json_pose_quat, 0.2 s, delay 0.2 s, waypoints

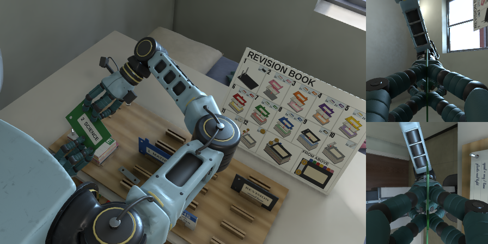R 369 59 207, -66 41 -63, 68 -4 -74, 0, tips 19 -5 130, 19 6 130, -19 6 131, -19 -6 130. L 306 36 152, 66 -42 62, 67 -4 -74, 0, tips 18 6 130, 19 -6 130, -19 -6 130, -19 6 130. Base. Camera -67 -373 897, 60 24 -77, 47 -88 9
{"right": {"position": [0.369, 0.059, 0.207], "rotation": [0.406, -0.705, -0.563, 0.145], "gripper": 0.000, "thumb": [0.019, -0.005, 0.130], "index": [0.019, 0.006, 0.130], "middle": [-0.019, 0.006, 0.131], "ring": [-0.019, -0.006, 0.130]}, "left": {"position": [0.306, 0.036, 0.152], "rotation": [0.561, -0.143, 0.410, -0.705], "gripper": 0.000, "thumb": [0.018, 0.006, 0.130], "index": [0.019, -0.006, 0.130], "middle": [-0.019, -0.006, 0.130], "ring": [-0.019, 0.006, 0.130]}, "base": [0.000, 0.000, 0.000]}

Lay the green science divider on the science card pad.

{"right": {"position": [0.369, 0.059, 0.208], "rotation": [0.399, -0.708, -0.565, 0.145], "gripper": 0.008, "thumb": [0.019, -0.014, 0.130], "index": [0.019, 0.015, 0.131], "middle": [-0.019, 0.015, 0.131], "ring": [-0.019, -0.014, 0.131]}, "left": {"rotation": [0.563, -0.145, 0.406, -0.705], "gripper": 0.001, "thumb": [0.018, -0.016, 0.117], "index": [0.019, 0.026, 0.107], "middle": [-0.019, 0.029, 0.106], "ring": [-0.019, -0.025, 0.106]}, "base": [0.000, 0.000, -0.001]}
